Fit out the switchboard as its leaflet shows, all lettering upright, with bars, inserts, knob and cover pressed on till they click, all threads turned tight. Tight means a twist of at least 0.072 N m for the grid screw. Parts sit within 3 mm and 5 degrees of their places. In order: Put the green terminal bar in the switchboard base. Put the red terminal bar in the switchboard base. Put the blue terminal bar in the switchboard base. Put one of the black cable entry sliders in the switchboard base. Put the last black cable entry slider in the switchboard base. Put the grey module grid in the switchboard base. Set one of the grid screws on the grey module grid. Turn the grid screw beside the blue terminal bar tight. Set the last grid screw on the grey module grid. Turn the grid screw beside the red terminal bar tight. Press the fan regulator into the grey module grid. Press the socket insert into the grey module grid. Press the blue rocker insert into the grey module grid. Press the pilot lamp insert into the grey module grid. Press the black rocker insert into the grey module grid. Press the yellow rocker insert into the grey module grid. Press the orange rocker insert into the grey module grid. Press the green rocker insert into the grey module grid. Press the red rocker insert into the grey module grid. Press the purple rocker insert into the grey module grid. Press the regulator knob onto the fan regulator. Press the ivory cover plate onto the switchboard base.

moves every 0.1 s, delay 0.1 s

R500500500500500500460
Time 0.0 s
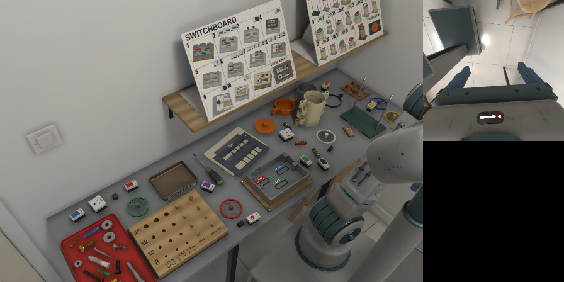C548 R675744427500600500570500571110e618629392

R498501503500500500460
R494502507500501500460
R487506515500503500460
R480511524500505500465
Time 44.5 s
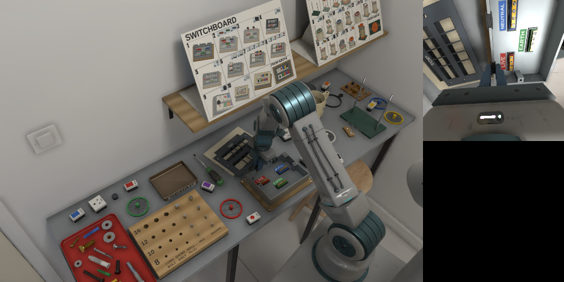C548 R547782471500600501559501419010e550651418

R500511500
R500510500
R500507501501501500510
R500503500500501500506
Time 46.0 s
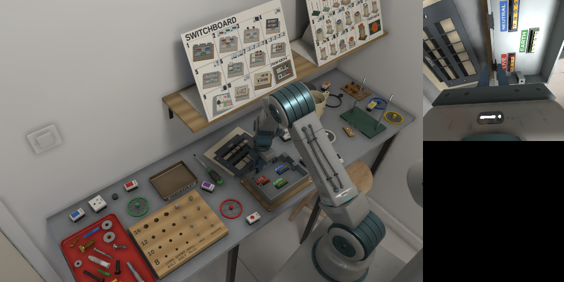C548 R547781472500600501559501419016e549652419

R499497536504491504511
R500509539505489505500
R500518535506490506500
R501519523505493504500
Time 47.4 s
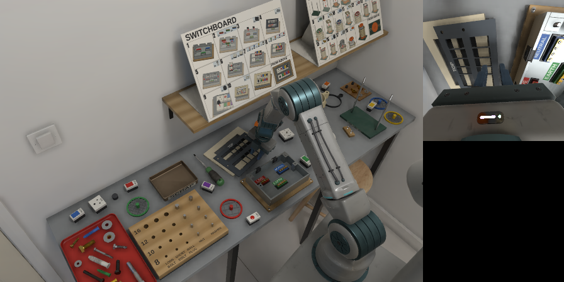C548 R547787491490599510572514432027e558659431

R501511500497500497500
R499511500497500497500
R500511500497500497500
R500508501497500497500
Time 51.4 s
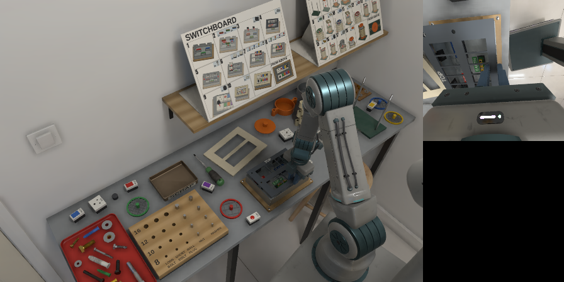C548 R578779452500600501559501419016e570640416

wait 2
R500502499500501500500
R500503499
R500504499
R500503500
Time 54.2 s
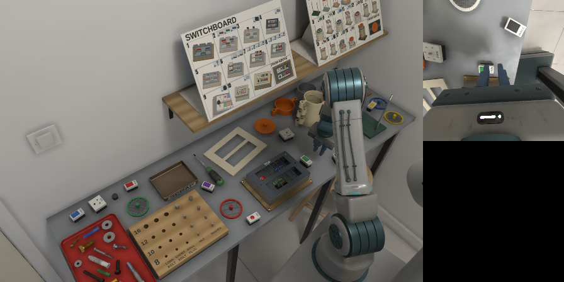C548 R611776488505600508570502428018e584649431

R546502551503494498500
R546502551503494497500
R546503551503495497500
R545504551503495497500
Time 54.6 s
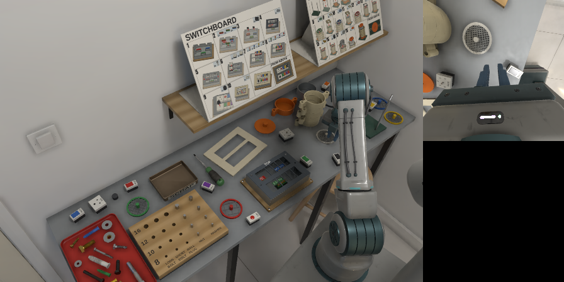C548 R630777508508599511576501435018e594660441

R546506550503494498500
R545508549503494497500
R542513545503495497500
R535517538503496498500
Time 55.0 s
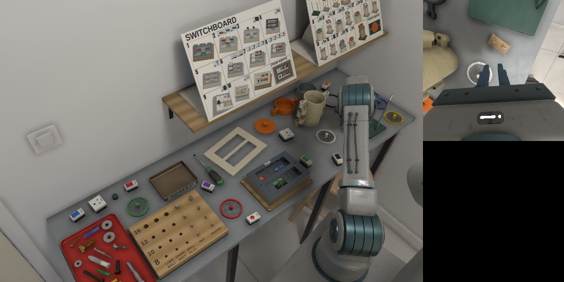C548 R649780528511598515581500441018e606676450

R523518524
R511515512501499499500
R502509505
hold
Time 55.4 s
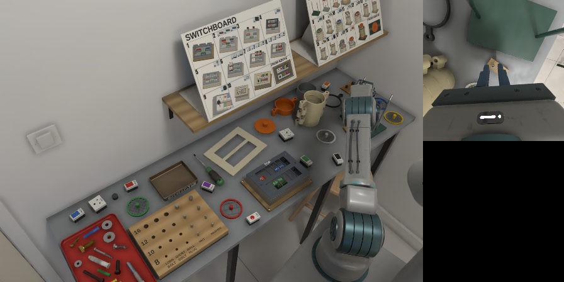C548 R657787537512598517583500444018e614692455

hold
hold
hold
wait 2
R500504499
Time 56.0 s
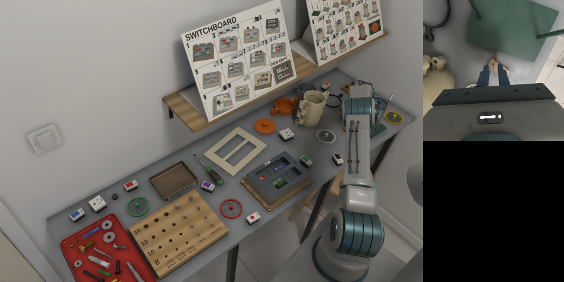C548 R657787537512598517583500444018e614693455

R499508500
R499511500
R500509500
R500506500
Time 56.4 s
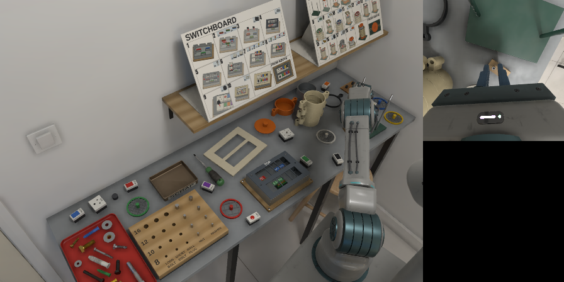C548 R657790537512598517583500444018e614695455

hold
hold
R500499500500500500482
hold
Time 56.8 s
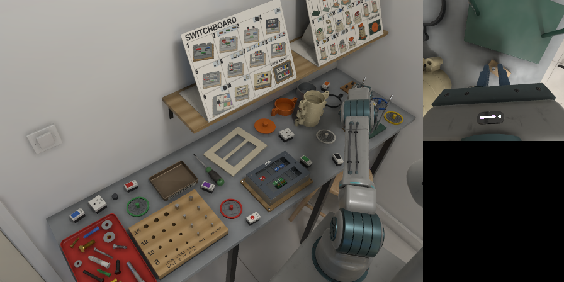C548 R657791537512598517583500444018e615696456

hold
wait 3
R500493500
R499485499
R495474496500498500500
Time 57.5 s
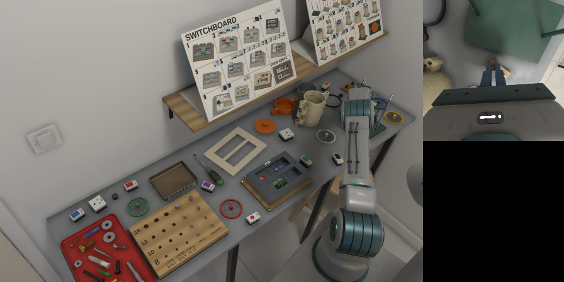C548 R657791537512598517583500444008e615695455

R489469491500495500500
R478469483499490500500
R466475473499486500500
R456484465498482500500
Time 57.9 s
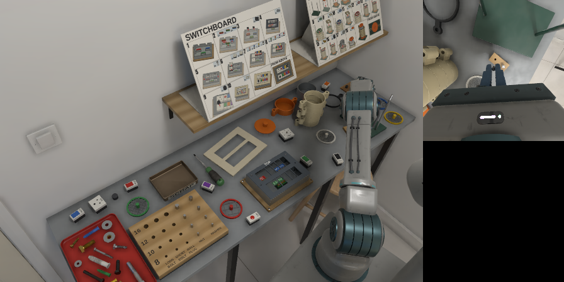C548 R653779534511598518586500449008e611683452

R450491460498479500500
R449497458498478501500
R448500457499478501500
R449500457499479500500
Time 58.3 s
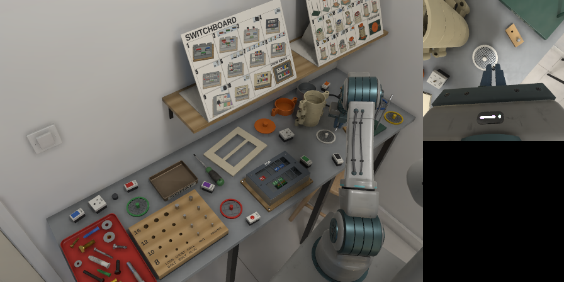C548 R634775519506598518597499475008e604663443

R448500457500479500500
R449500457500479500500
R450500456500479501500
R450499456500479501500
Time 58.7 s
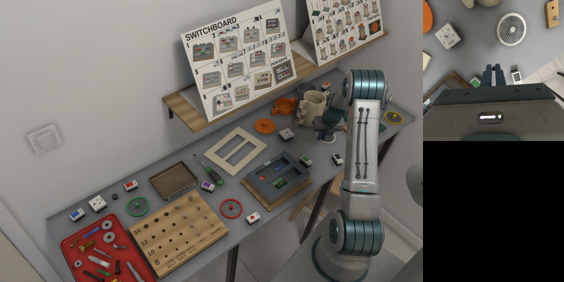C548 R613775502500598519600499504008e600651434

R451498456500479500500
R455498460501481500500
R460498465501484500500
R472501475501488501500
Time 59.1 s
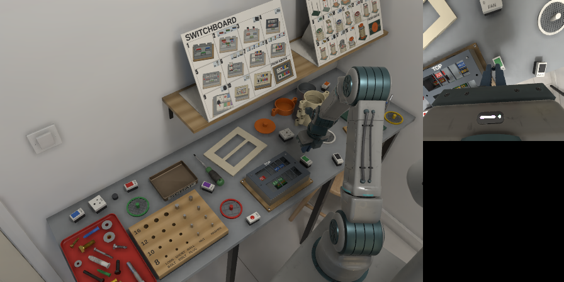C548 R593775485494598519595499532008e596643426

R483503484500493501500
R493503494500497500500
hold
hold
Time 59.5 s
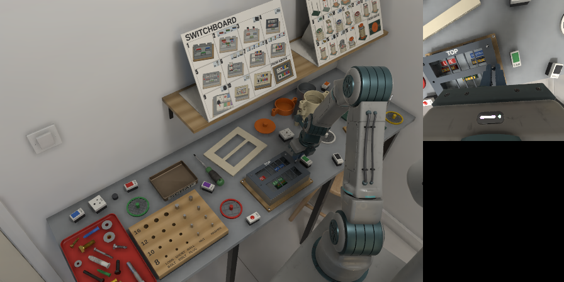C548 R585775477491598519590499543008e595641423

R501500500
hold
hold
hold
R501500499499500501500
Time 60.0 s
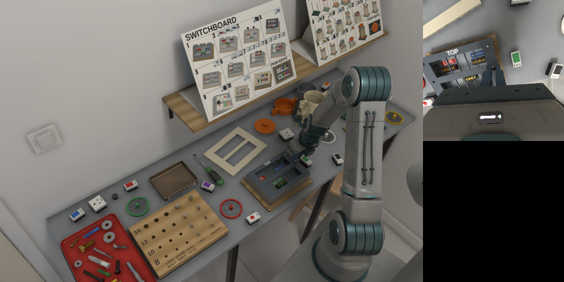C548 R585775477492598519590499543008e594641423

R501501498
R502502498499500501500
R501503498
R500503499
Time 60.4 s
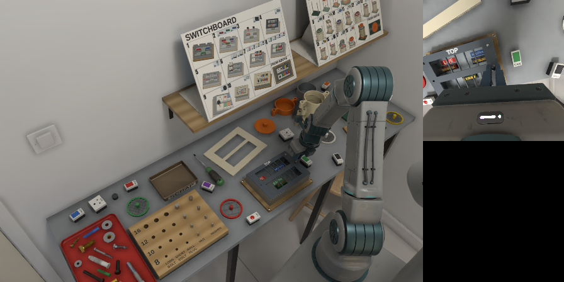C548 R585776477491598518590501543008e596641423

R500504500
R500505500
R500506500
R500505500
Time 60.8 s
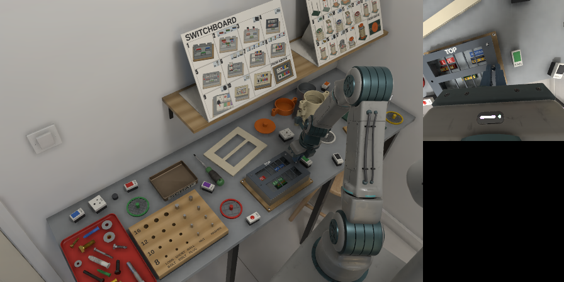C548 R585777477490598518590501543008e596642425

R500505500
R500505500
R500505500
R500505500
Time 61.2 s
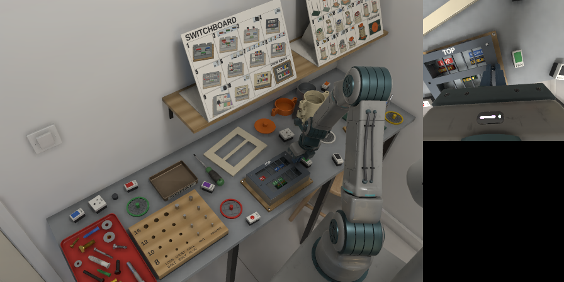C548 R585779477490598518590501543008e596644426

R500505500
R500504500
R501502500
R500500500
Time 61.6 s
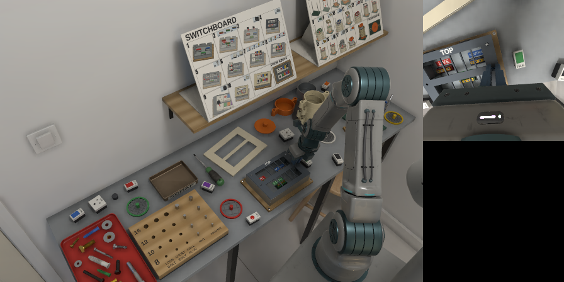C548 R585781477490598518590501543008e596645428

R501500500
hold
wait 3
R501500500500500500510
R501500500500500500509
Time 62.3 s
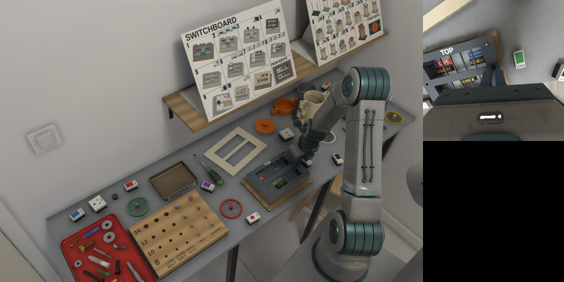C548 R585781477490598518590501544008e597645428

hold
hold
hold
R500498500498500499500
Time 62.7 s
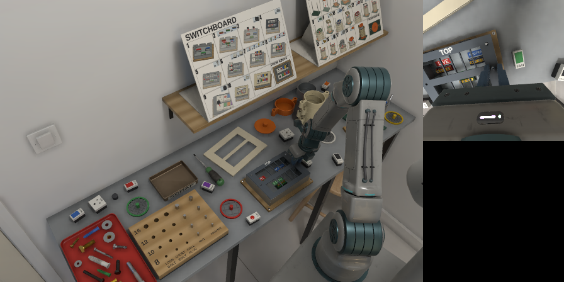C548 R585781477490598518590501543017e597645428

R500497499495500497500
R500498499490500495500
R501501499487500493500
R502503500489500494500
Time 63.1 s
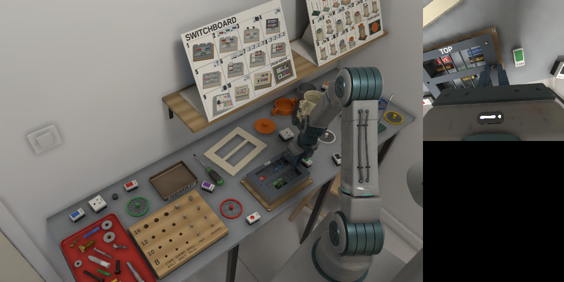C548 R585781476495599509590501543017e592645428

R501503500493500496500
R501501499497500498500
hold
R500500500
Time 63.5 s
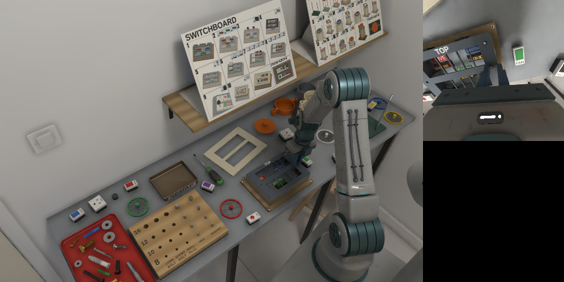C548 R586781476500600500590500543017e586648430

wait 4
R499500500
R498501501
hold
hold
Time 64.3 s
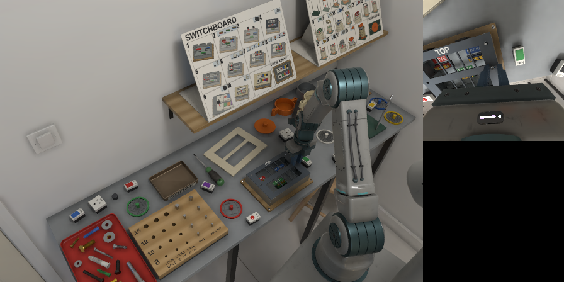C548 R585782476500600500590500543017e585648430

hold
R500500500500500500483
hold
R501500500
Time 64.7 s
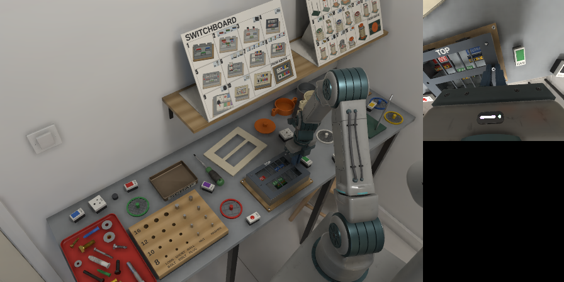C548 R585782476500600500590500543008e585648430

hold
R501500500500502500500
R501500500500511500500
R501500500499522500500
R501500500499537500500
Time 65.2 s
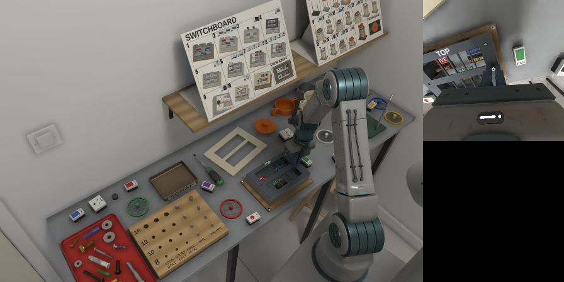C548 R585782476499600500592500538008e585648430

R500500500499548500500
R500500500500555499500
R500500500499556499500
R500500500499556500500
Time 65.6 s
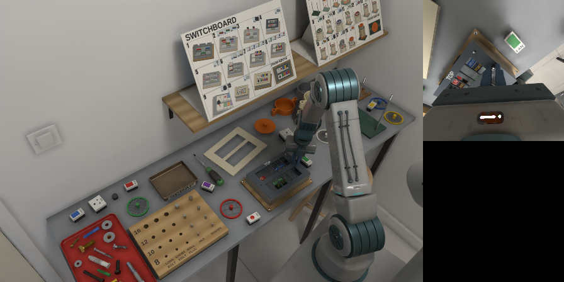C548 R585782476499600500598500479008e578649430

R500500500500555500500
R500500500500555499500
R500500500499555499500
R500500500499555500500
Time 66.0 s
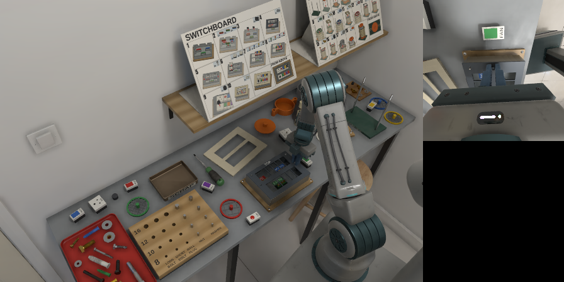C548 R585782476500600500554500416008e570650429

R500501500500555500500
R500501500500555499500
R500501500500556499500
R500501500499556500500
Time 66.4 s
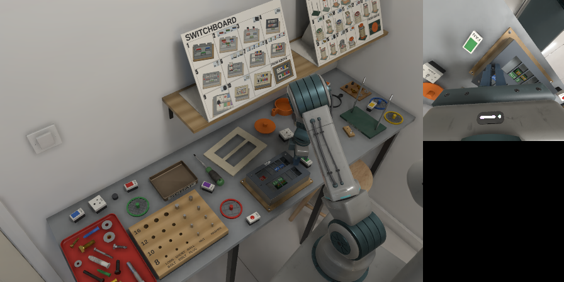C548 R585782476500600500480500402008e561654428

R500501500500555500500
R500501500499555500500
R500501500499554499500
R500501500499545499500
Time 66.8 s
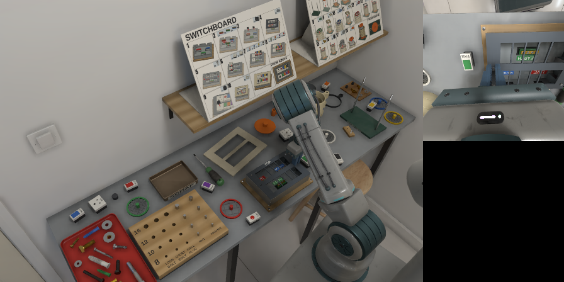C548 R585781476499600500417499444008e552658427

R500501500500533499500
R500501501500518500500
hold
hold
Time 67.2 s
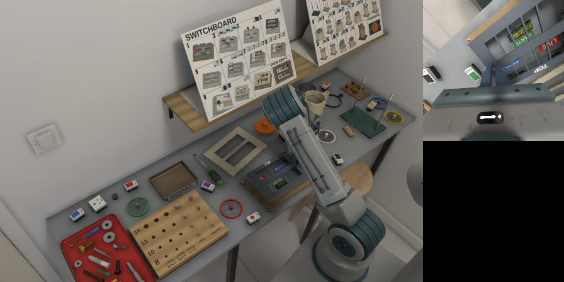C548 R585781476499600500401499490008e547661426

hold
R500500500500500500500
hold
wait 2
R500500501501487500510
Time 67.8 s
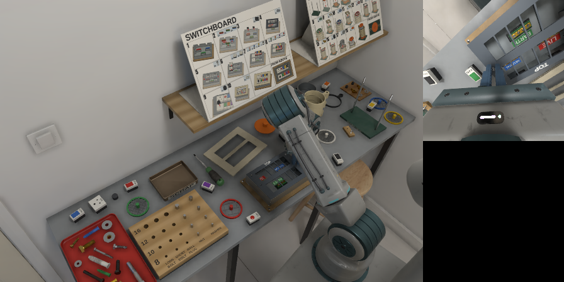C548 R585781476499600499400499491008e547661426

R500501501501474500509
R500501501501459500500
R501500500500448500500
R501500500500442500500
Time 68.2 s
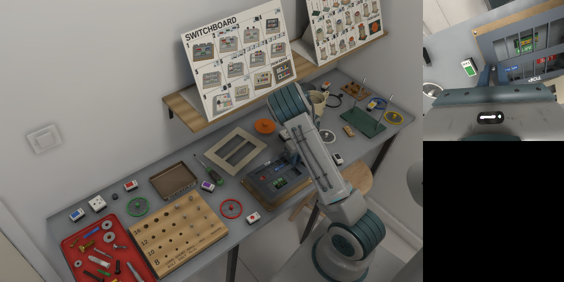C548 R585782477500600500412500452017e550659427

R500499500501441500500
R499499500501441500500
R500499500500440500500
R500500500500440500500
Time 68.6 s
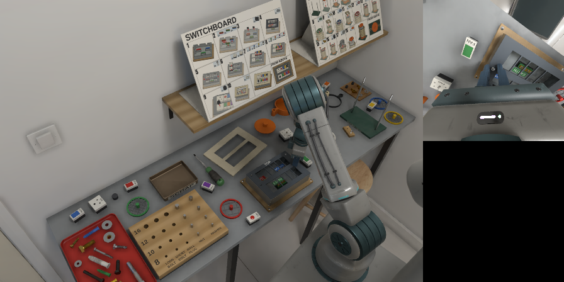C548 R585782476500600500476500403017e559654428

R500500500500441501500
R500499500500441501500
R500499500501441500500
R500500500501441500500
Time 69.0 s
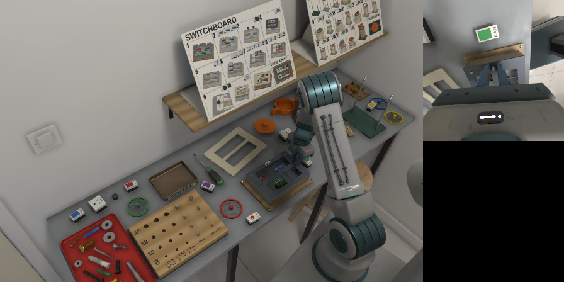C548 R585782476500600500547500412017e569651429

R500500500500441500500
R501500500500441500500
R500499500500441500500
R500499499500441501500
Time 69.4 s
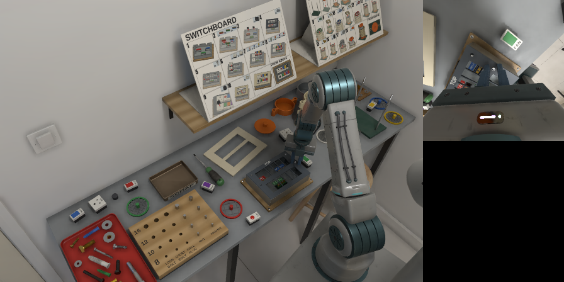C548 R585782476500600500599500485017e578649430

R500500500500441501500
R500500501501441500500
R500500501501441500500
R500500500501441500500
